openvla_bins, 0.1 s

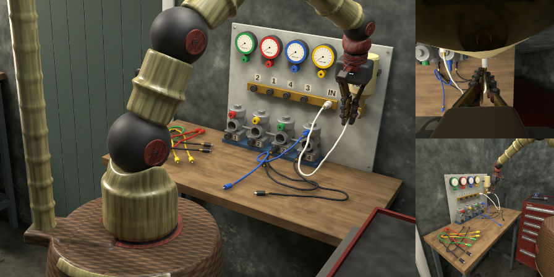R 405 -60 1536, 6 84 54, 85 24 -47, 4. Base. Camera 746, 3 -92 -39

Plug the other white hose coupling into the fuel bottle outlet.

129 126 130 129 129 128 0 128 128 128
